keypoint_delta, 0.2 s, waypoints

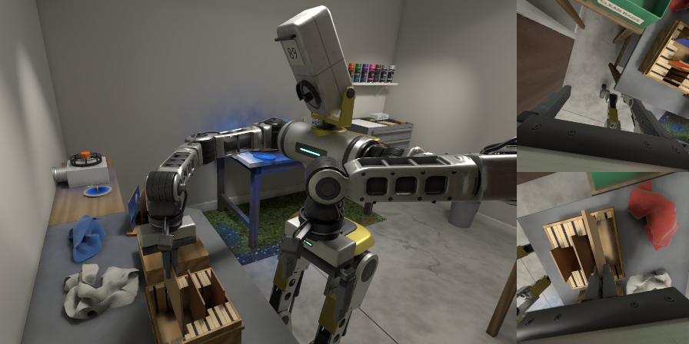R -181 448 537, 0 100 0, -88 0 -48, 4. L 108 369 406, 0 100 0, -62 0 78, 110. Base. Camera 650, 1 35 94, 100 -4 0

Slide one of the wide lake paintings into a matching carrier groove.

R500504500496501498504501502 L500500500 B500500500
